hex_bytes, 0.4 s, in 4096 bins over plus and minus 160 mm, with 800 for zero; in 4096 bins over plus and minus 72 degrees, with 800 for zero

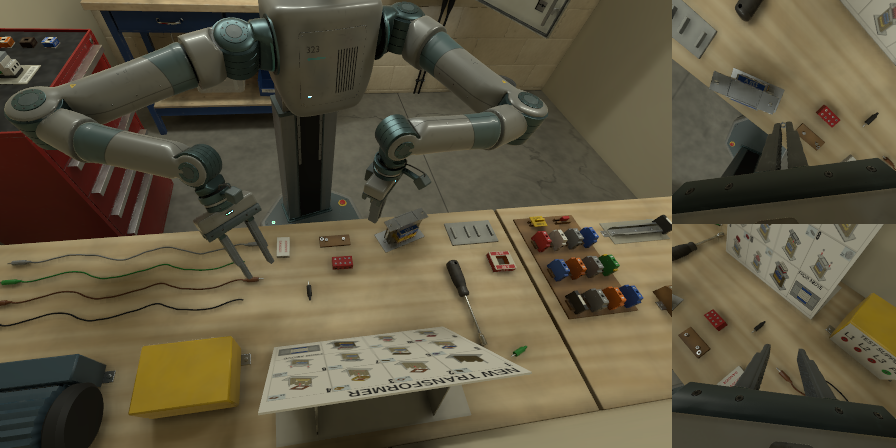R -141 663 339, 39 82 -41, -72 0 -69, 50. L 146 655 494, 0 100 0, -54 0 -84, 9. Base. Camera 775, 5 82 57, 100 -6 0

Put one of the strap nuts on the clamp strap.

8008008008008008009C98B47CB83D7FD7FB721F2B800800800
